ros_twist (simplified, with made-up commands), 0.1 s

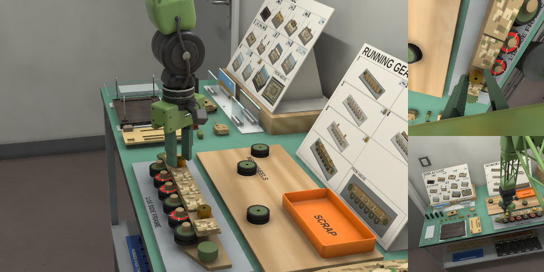R 805 52 59, 0 0 -100, -84 -54 0, 34. Base. Camera 559 -1020 580, 25 89 -39, 96 -27 0

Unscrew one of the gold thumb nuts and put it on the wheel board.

twist: {linear: {x: 0.000, y: 0.000, z: 0.000}, angular: {x: 0.00, y: 0.00, z: -1.54}}
gripper: {position: 0.034}
cmd_vel: {linear: {x: 0.000, y: 0.000}, angular: {z: 0.00}}
